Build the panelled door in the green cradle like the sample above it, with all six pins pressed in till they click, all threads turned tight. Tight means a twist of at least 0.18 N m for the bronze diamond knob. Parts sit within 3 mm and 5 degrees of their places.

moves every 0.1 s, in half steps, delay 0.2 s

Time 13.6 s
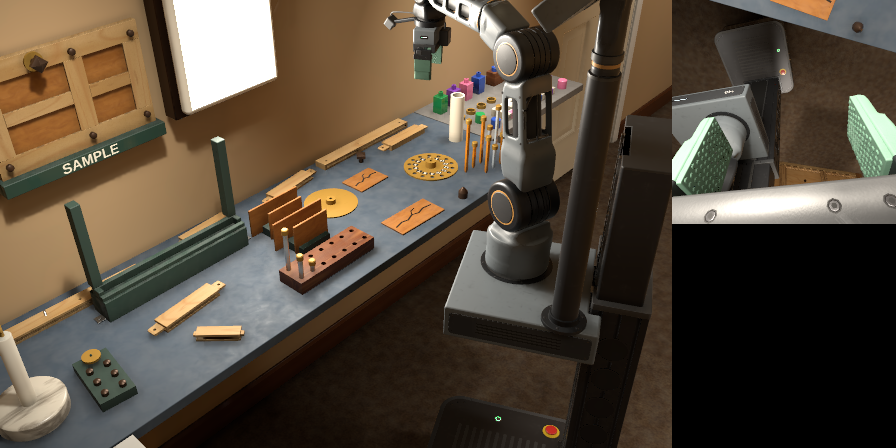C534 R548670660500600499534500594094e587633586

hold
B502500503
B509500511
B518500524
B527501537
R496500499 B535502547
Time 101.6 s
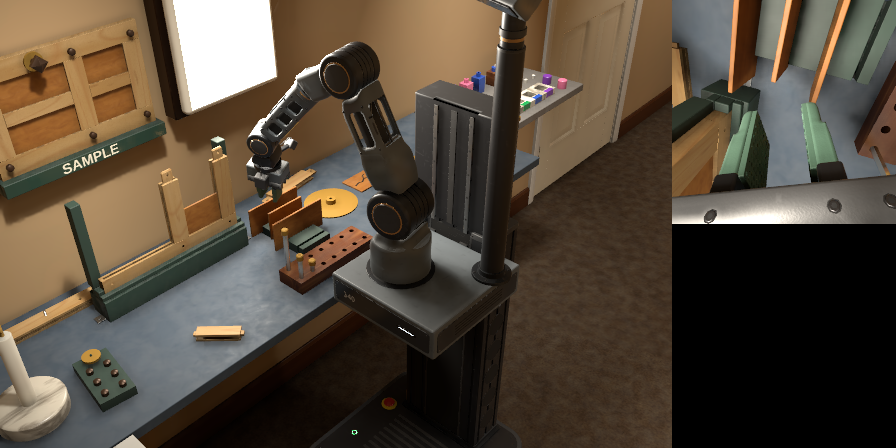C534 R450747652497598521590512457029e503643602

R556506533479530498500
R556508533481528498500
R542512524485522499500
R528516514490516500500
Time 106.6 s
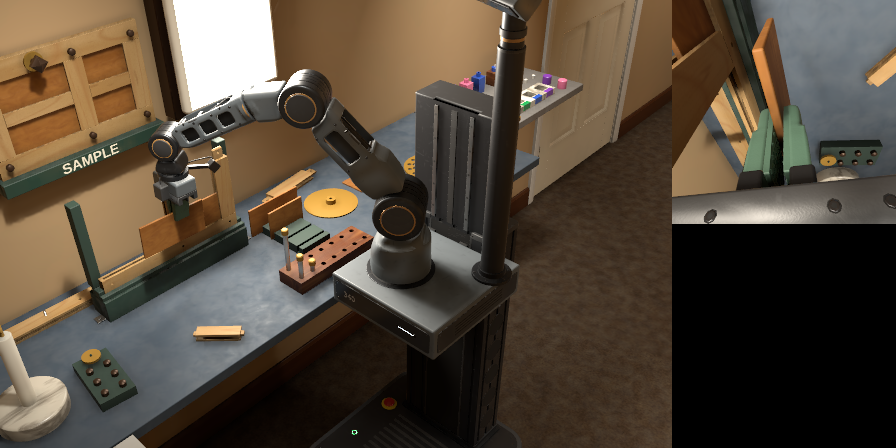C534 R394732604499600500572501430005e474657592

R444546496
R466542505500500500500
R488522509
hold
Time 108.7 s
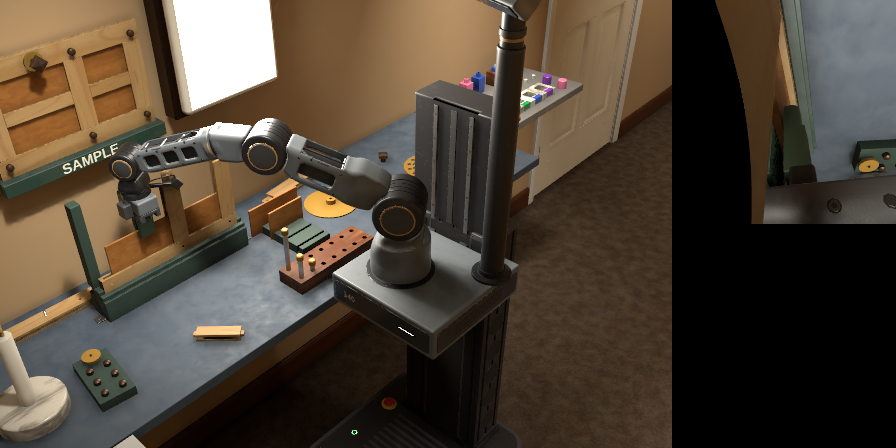C534 R376747611501600500571499430005e457681596

hold
hold
R500502500500500500517
hold
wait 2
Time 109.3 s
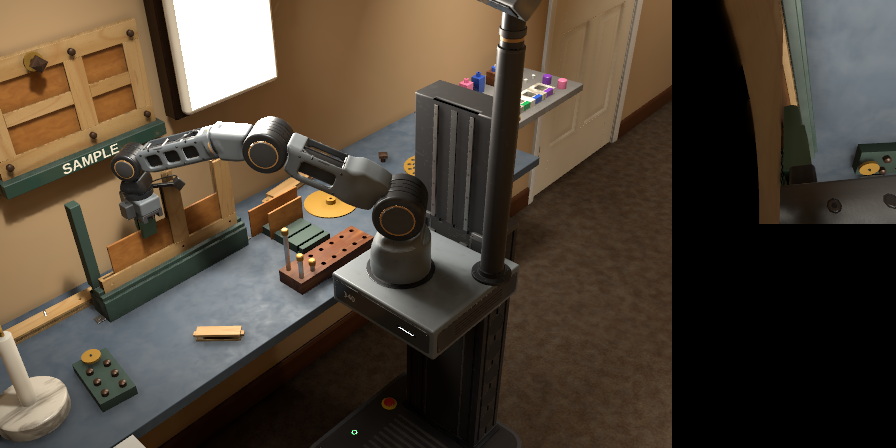C534 R376747612501600500571499430005e457681596

hold
hold
hold
hold
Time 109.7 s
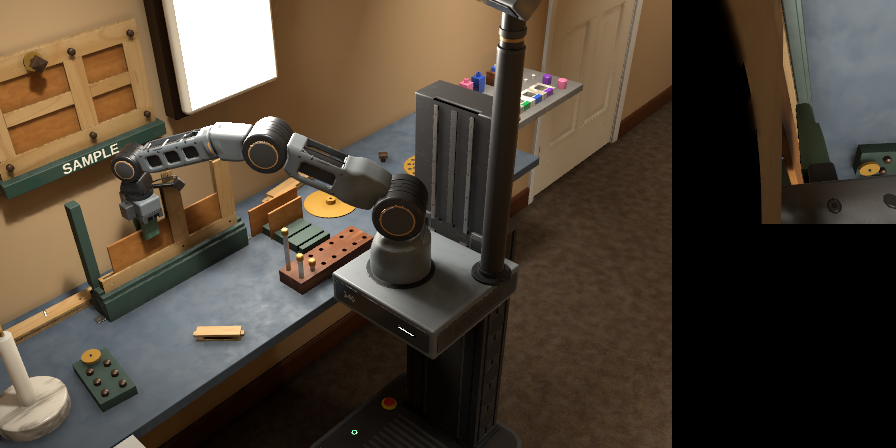C534 R376748612501600500571499430022e457682596

R500496498
R500482498
R502466498
R506448489
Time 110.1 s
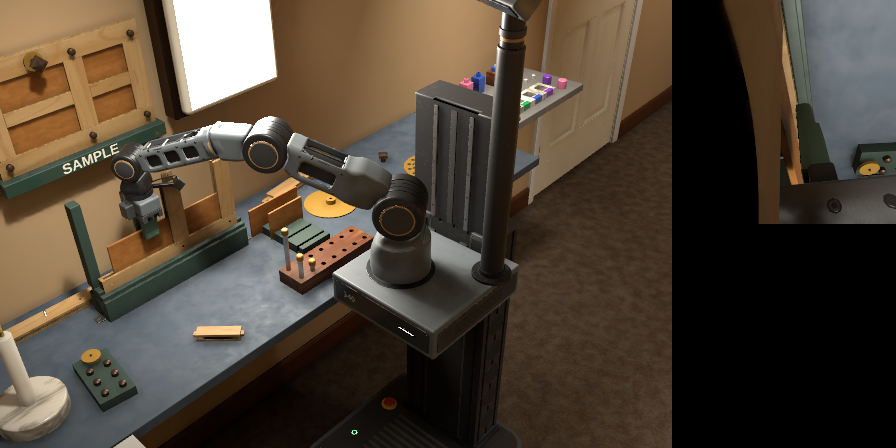C534 R376747611501600500571499430022e457681596

R511438473502498500538
R521442455508488498500
R533452444512478497500
R546460441515472495500
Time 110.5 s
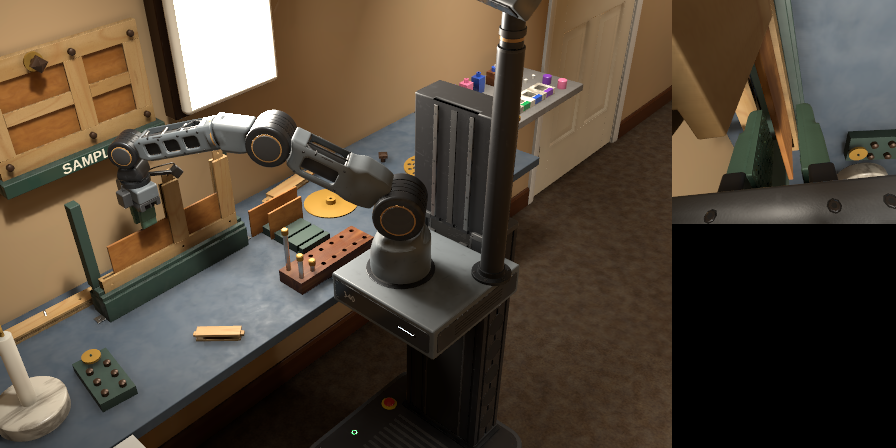C534 R378735606502600503574501432022e461674593

R556468447517468494500
R564476457517466494500
R572484472517468492500
R576492490516468490500
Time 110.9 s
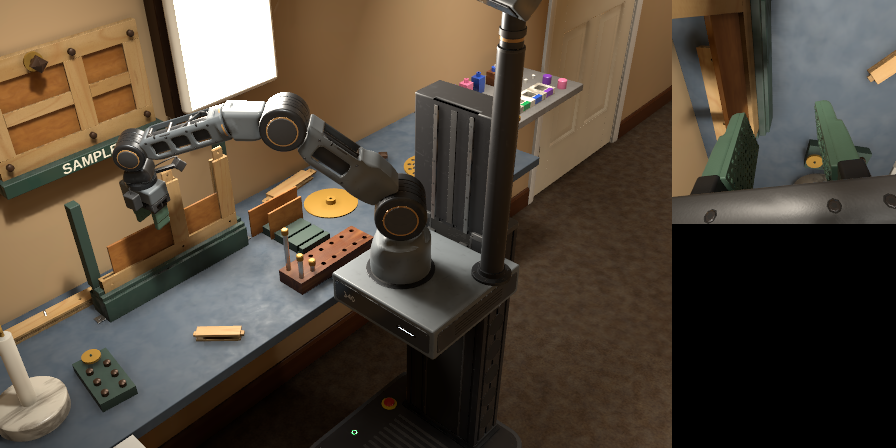C534 R388728596503599514586505449052e468663586

R573500505516468488500
R570506520514468489500
R566510531514466487500
R561510538514466487500
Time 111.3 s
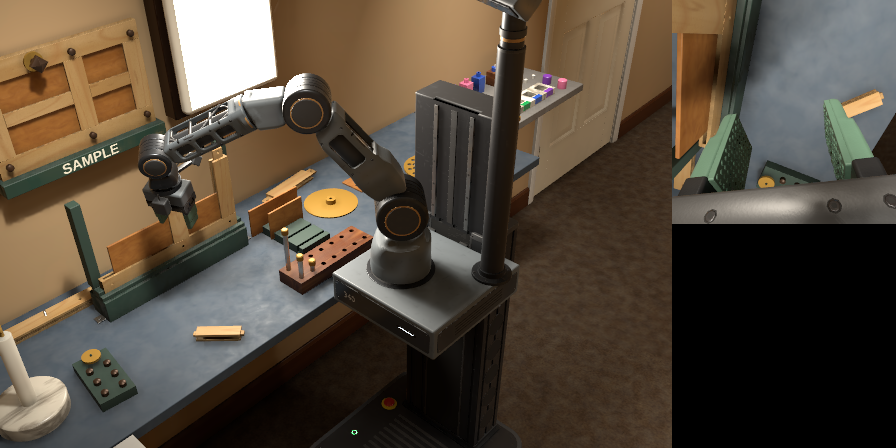C534 R405727595505596528597503474060e483650583

R556512541514468487500
R553514544513468485500
R549516547513468483500
R546516549513470483500
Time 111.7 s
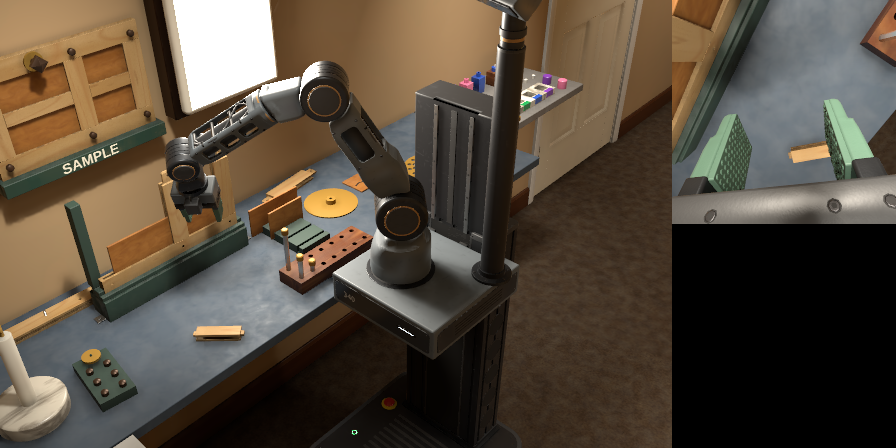C534 R418730604506592538600494499060e491646584

R544514552511468483500
R542514552510468481500
R540516553510470481500
R536516554508470482500
